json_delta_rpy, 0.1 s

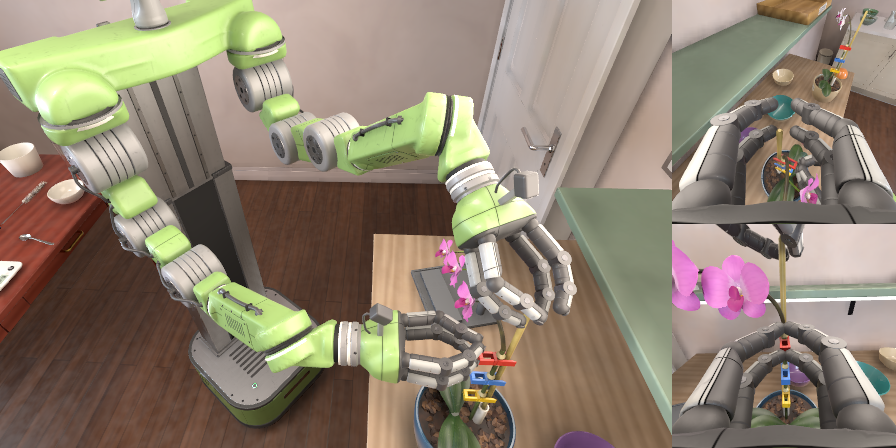R 790 -62 327, 81 59 1, 59 -81 0, 0, tips 18 -6 147, 18 6 148, -18 8 146, -18 -5 146. L 837 -41 443, 79 -40 -47, -45 -89 0, 13, tips 18 15 147, 18 -14 147, -18 -15 147, -18 15 146. Base. Camera 851 -373 826, -51 53 -68, 75 66 -5

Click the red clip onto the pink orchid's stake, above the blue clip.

{"right": {"position": {"x": 1.5, "y": 0.2, "z": 0.0}}, "left": {"grip": 0.11}}
